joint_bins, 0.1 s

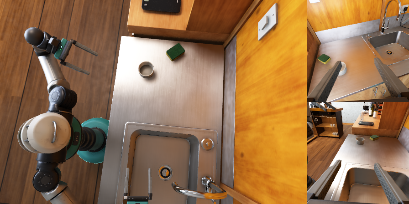R joints 72 47 -35 84 -49 91 -44, 412 -107 1139, -10 92 -37, 100 8 -5, 80. L joints 111 126 -31 129 -46 88 9, 162 324 1213, 87 -21 -44, -24 -97 -1, 80. Torso joints 159. Camera 459 10 2045, -2 20 -98, 100 10 0

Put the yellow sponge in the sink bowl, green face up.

128 128 128 128 128 128 128 255 128 128 128 128 128 128 128 255 128
